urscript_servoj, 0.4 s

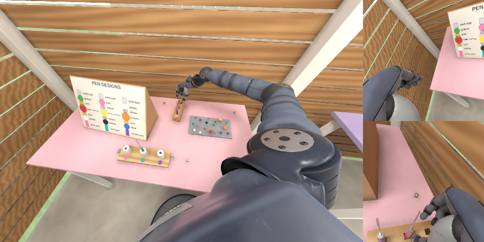R joints 54 65 -62 83 93 -44 5, 593 -361 116, -5 33 -94, 99 15 0, 15, tips 15 25 124, 15 68 126, 6 44 74, -10 40 66, -21 39 59. L joints 102 76 -60 116 87 -98 38, 445 354 442, 0 0 -100, -100 0 0, 96, tips 15 12 123, 21 -106 124, 4 -106 125, -13 -107 122, -28 -104 102. Torso joints 721. Base. Head -34 52. Camera 113 -42 625, 51 -35 -79, -56 -83 0
servoj([0.9359, 1.1362, -1.0754, 1.4501, 1.6197, -0.7760, 0.0916]) # right
rq_move(214) # right
set_thumb([0.015, 0.025, 0.124]) # right
set_index([0.015, 0.068, 0.126]) # right
set_middle([0.006, 0.044, 0.074]) # right
set_ring([-0.010, 0.040, 0.066]) # right
set_little([-0.021, 0.039, 0.059]) # right
servoj([1.7860, 1.3305, -1.0493, 2.0197, 1.5259, -1.7058, 0.6611]) # left
rq_move(0) # left
set_thumb([0.015, 0.012, 0.123]) # left
set_index([0.021, -0.106, 0.124]) # left
set_middle([0.004, -0.106, 0.125]) # left
set_ring([-0.013, -0.107, 0.122]) # left
set_little([-0.028, -0.104, 0.102]) # left
set_torso([0.721])
set_base([0.000, 0.000, 0.0000])
set_head([-0.5952, 0.9042])

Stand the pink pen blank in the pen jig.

servoj([0.8824, 1.1030, -1.0915, 1.4375, 1.5853, -0.7067, 0.0988]) # right
set_thumb([0.015, 0.026, 0.124]) # right
set_middle([0.006, 0.044, 0.073]) # right
set_little([-0.022, 0.039, 0.059]) # right
set_base([0.000, 0.000, 0.0003])
